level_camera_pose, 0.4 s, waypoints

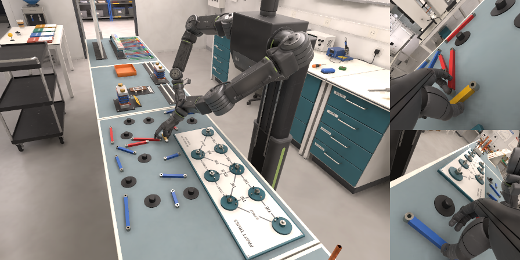R -50 695 1265, -1 100 0, 33 0 -95, 29, tips 13 18 104, 20 60 106, 5 61 105, -9 34 55, -18 33 50. L -122 725 1026, -2 100 -2, 92 3 40, 38, tips 15 -36 103, 20 -100 98, 5 -75 95, -8 -34 56, -18 -33 50. Base. Camera 737, 2 55 83, 100 -3 0
R487674566499600500533500405029t500500500i500500500m500500500r500500500l500500500 L470681506498600498592503540038t500500500i500500500m500500500r500500500l500500500 B500500500

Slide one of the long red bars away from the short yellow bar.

R487674566500600500533500405029 L477673498502600500598498519036t500499500i500503502m500501502l500501500
